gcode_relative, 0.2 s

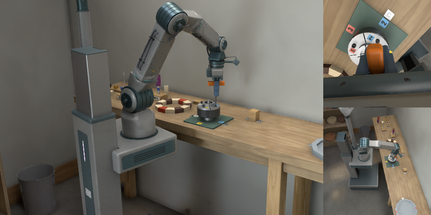R 431 -94 145, 0 1 -100, -64 -77 -1, 17. Base. Camera -892 -1448 720, 57 76 -32, 79 -61 -4

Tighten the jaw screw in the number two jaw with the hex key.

G91 G1 X-0.5 Y-0.8 Z-0.1 A-0.5 B0.3 C-23.4 S0.0
